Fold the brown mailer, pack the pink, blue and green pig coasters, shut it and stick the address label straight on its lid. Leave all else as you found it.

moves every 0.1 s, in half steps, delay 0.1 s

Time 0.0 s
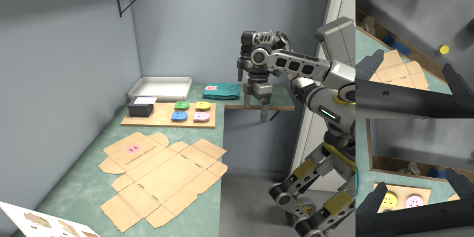C530 R577613517500600500521500402110e627575566 L566611441500600500521500402110e629574412

hold
R500498500 L500498500
R500490500e500490500 L500490500e500490500
R500480500e500478500 L500480500e500478500
R500470500e500468500 L500470500e500468500
R500462500e500462500 L500462500e500462500
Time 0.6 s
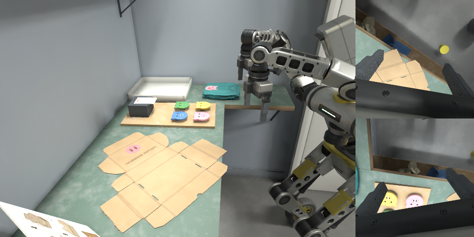C530 R577611518500600500521500402110e627573566 L566608441500600500521500402110e629572412

R500452500e499456498 L500454500e499458503
R500446500e501454496 L500446500e497458505
R500452500e501456497 L500450500e499460503
R500458500e500458500 L500458500e500460500
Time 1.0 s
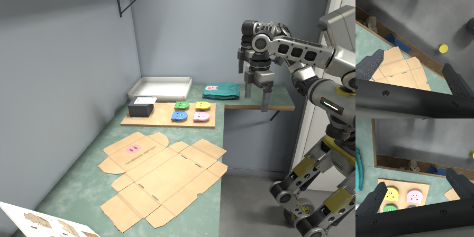C530 R577601518500600500520500402110e627564566 L566598441500600500521500402110e629563412

R500460500e500460500 L500462500e500458500
R500458500e500460500 L500458500e500460500
R500460500e500460500 L500460500e500460500
R500462500e500460500 L500462500e499460498
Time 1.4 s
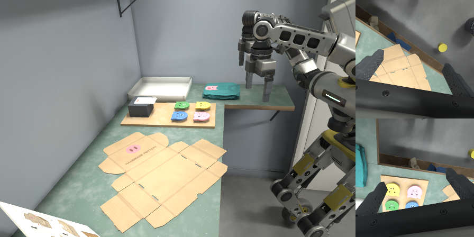C530 R577592518500600500520500402110e627555566 L566589441500600500521500402110e629555412

R500460500e500460500 L500460500e500460500
R500460500e500460500 L500460500e500460500
R500462500e500460500 L500462500e500460500
R500464500e499460503 L500462500e500460500
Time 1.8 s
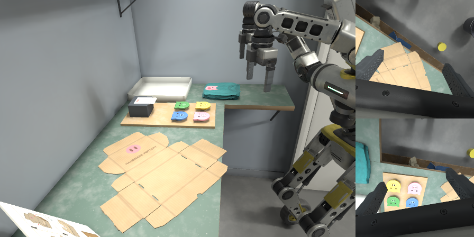C530 R577583518500600500521500402110e627547566 L566581441500600500521500402110e629546412

R500460500e500460500 L500458500e500458500
R500456500e500458500 L500458500e500458500
R500456500e500458500 L500458500e500458500
R500458500e500458500 L500458500e500458500
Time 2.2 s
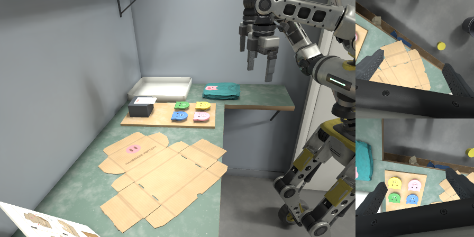C530 R577575518500600500520500402110e627538566 L566572441500600500521500402110e629537412

R500462500e500458500 L500460500e500458500
R500460500e500458500 L500460500e500458500
R500460500e500460500 L500460500e500458500
R500460500e500460500 L500460500e500460500
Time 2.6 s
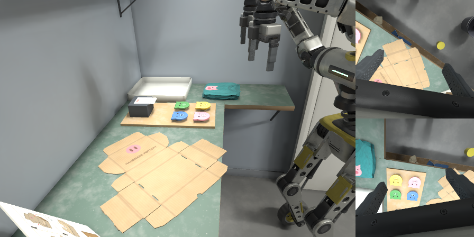C530 R577566518500600500521500402110e627529566 L566563441500600500521500402110e629528412

R500460500e500460500 L500460500e500460500
R500462500e498460501 L500462500e499460498
R500468500e499462503 L500468500e501458496
R500478500e499470504 L500478500e501464496
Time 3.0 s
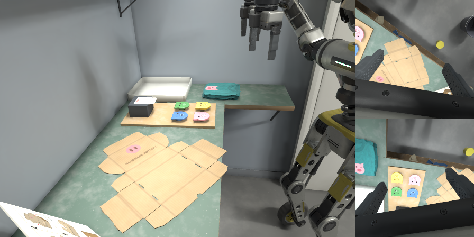C530 R577557518500600500521500402110e627521566 L566555441500600500521500402110e629520412

R500488500e499482503 L500488500e501480497
hold
hold
B500500501
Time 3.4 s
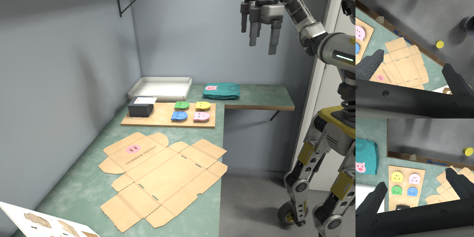C530 R577554518500600500521500402110e627516567 L566552441500600500521500402110e629515411

B503500508
B508500521
R497500497 L497500497 B514500537
B518501551
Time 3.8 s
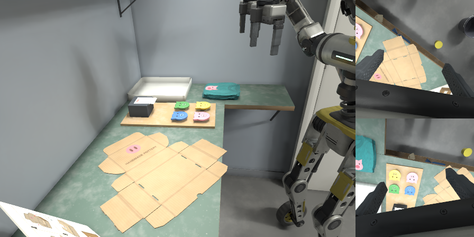C530 R574554513500600500524500403110e623516565 L565552436500600500525500403110e629515410

L498500494 B522502561
B525502568
R501498497 L501500497 B526501573
R499500498 B526501573
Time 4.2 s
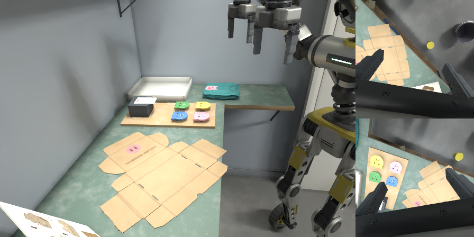C530 R558554489500600500542500409110e600516551 L565552412500600500542500409110e632515399

B525502569
B523502562
B519501552
B514500540
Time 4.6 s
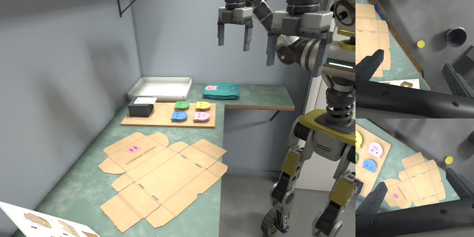C530 R547554462500600500559500419110e575516529 L569552387500600500559500419110e638515388

B508500525
R501498504 L499498504 B504500510
R502498506 L499498504 B508500501
R499500504 B520500498
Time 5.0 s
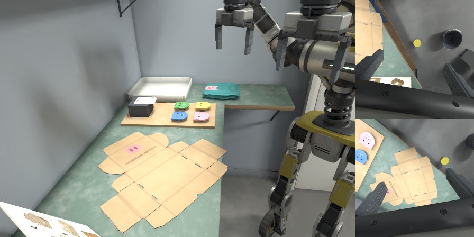C530 R545554453500600500564500423110e566516520 L571552380500600500564500423110e641515384

B535500499
B547500500
B556500501
B561500501
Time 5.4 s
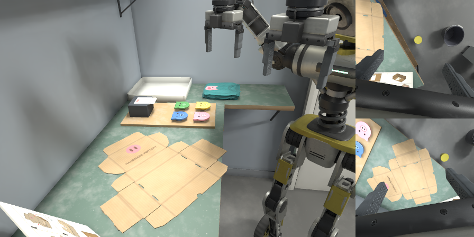C530 R533554443500600500564500423110e557516512 L558552370500600500564500423110e630515376

B563500500
B561500500
B557500500
B549500500
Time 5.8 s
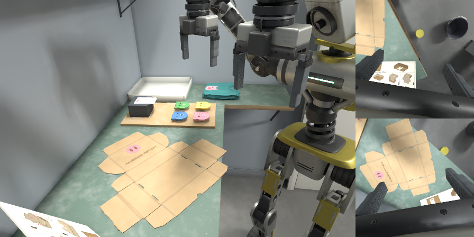C530 R512554426500600500564500423110e536516495 L538552353500600500564500423110e610515359

B538500500
B525500500
B512500500
B503500497
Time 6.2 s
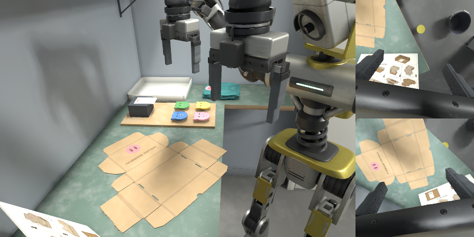C530 R501555416500600500564500423110e523516484 L526552343500600500564500423110e597515348

B500500489
B502500478
R498500501 B504500468
L496502501 B506500460
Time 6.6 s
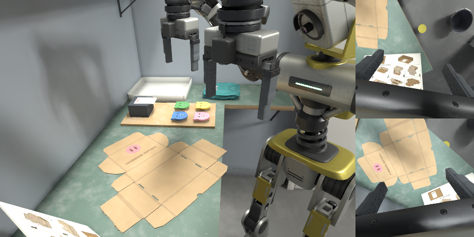C530 R501554421500600500561500420110e524516486 L523552347500600500561500420110e594515348

B508500451
R501500502 B509500443
R499500503 B510500436
B510499431
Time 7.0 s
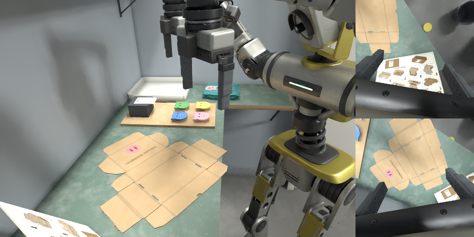C530 R499554436500600500548500412110e531516496 L509552360500600500548500412110e581515349

B510499426
B511499422
L501500502 B512499419
R500500500 B512499418
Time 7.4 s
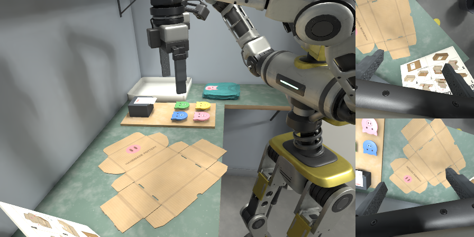C530 R500554459500600500527500404110e545517510 L494552382500600500527500404110e561515356

B511499417
L501498502 B511499418
B511499421
B511500425
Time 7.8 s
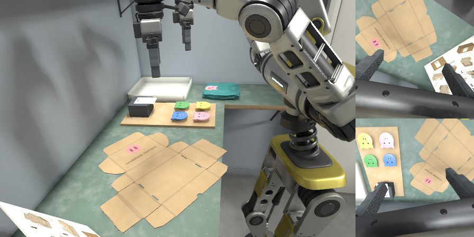C530 R508554483500600500503500400110e564517521 L483552410500600500503500400110e542515368

B510500430
B509499435
B508499441
R500500500 L500500500 B507500449
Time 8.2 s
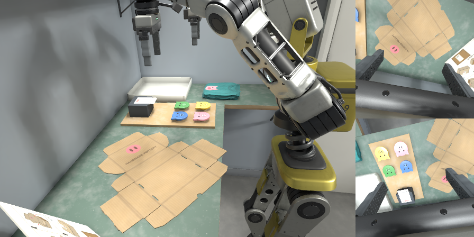C530 R519554501500600500482500402110e582517527 L479552434500600500482500402110e528515382

B506500458
L499500496 B505500467
R499500498 B504500476
L499500498 B502500485
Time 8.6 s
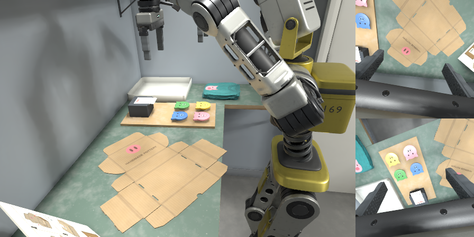C530 R526554510500600500471500404110e593517528 L479552449500600500471500404110e521515392

R497500499
hold
hold
R500500500 L500500500
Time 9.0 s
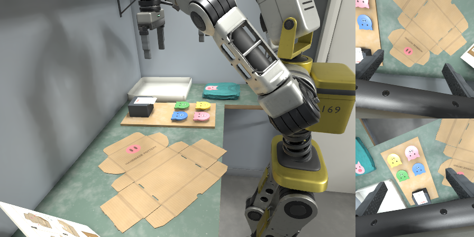C530 R527554511500600500469500405110e595516528 L480552450500600500469500405110e520515393

hold
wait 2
L501502504502500499500
L501504510506500498500
L502506518510498497500
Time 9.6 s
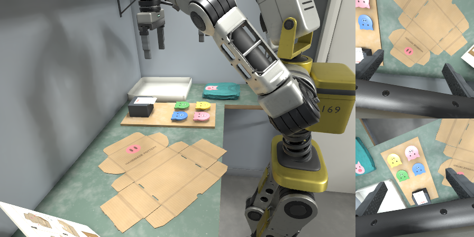C530 R527554511500600500469500405110e595516528 L480552451500600501469501405110e520515393

L505508528513496496500
L508510537519496494500
L510510545523494493500e494502494
L511510553529492491500e494502494
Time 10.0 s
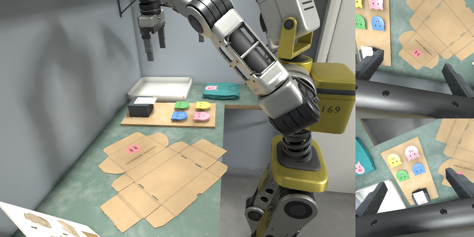C530 R527554511500600500469500405110e595516528 L481554457504599512472513405110e518516392

L514506563534490487500e491506492
L518502568536486482500e487508492
L521496573539484479500e486508490
L523488577543480476500e486510488
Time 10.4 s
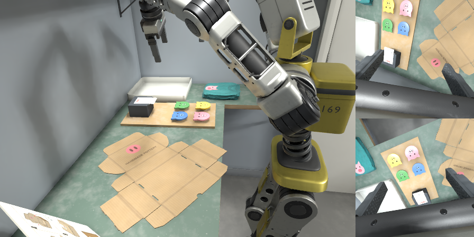C530 R527554511500600500469500405110e595516528 L484555471512592537483538409110e516517391

L521480579545476471500e483512487
L519470578546472466500e482512485
L516460577547468462500e482512485
L508450571547464456500e480516483
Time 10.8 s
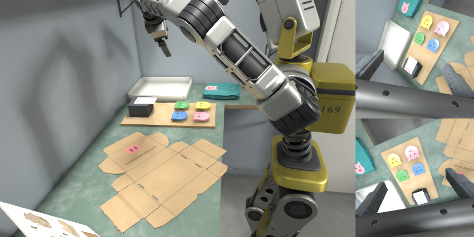C530 R527554511500600500469500405110e595516528 L489550488521571567511566426110e513520389

L499442563547462449500e480516483
L488438554547458443500e480518483
L476438543544456435500e481518481
L462440531542454430500
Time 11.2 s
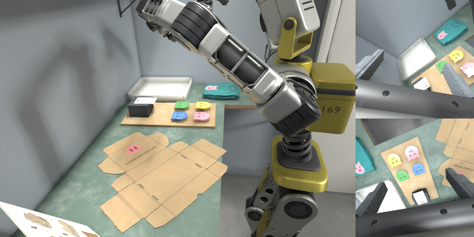C530 R527554511500600500469500405110e595516528 L488538501519536591557572460110e509523386

L447442519539450425500
L435454506536448417500
L425464495536448409500
L418480480536450402500
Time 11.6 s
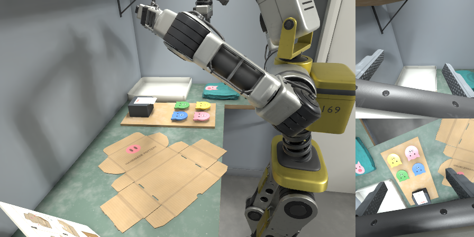C530 R527554511500600500469500405110e595516528 L477527504494505600596529504110e505527382

L414498469533450399500
L417520457530450398500
L425540451528450398500
L435560443526450399500
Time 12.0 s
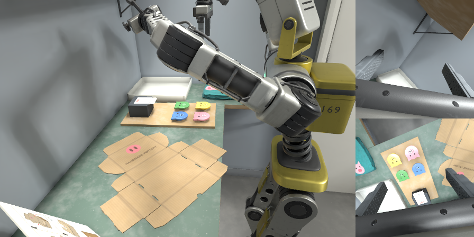C530 R527554511500600500469500405110e595516528 L459528497459501591580453537110e501532378

L448578437523450400500
L458592429519448403500e483534478
L467602422517446404500e481540479
L470612413518444406500e480546477
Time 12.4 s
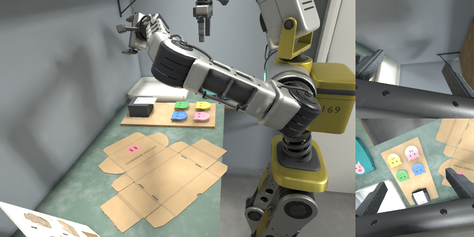C530 R527554511500600500469500405110e595516528 L449545483437528573511411544110e498538373

L472620400517438408500e480554471
L475628388515434409500e481562466
L481628382514430413500e484568463
L491626381512428419500e488568464
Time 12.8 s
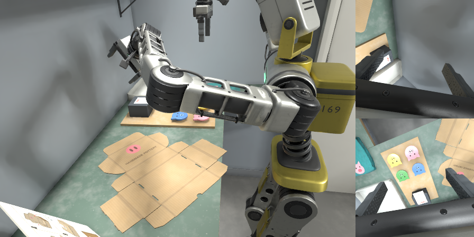C530 R527554511500600500469500405110e595516528 L443571461440564549436426520110e493550367

L504618383505432425500e494566462
L516606388501436432500e497560465
L527592395497440440500e499554471
L533580405493444446500e503548472
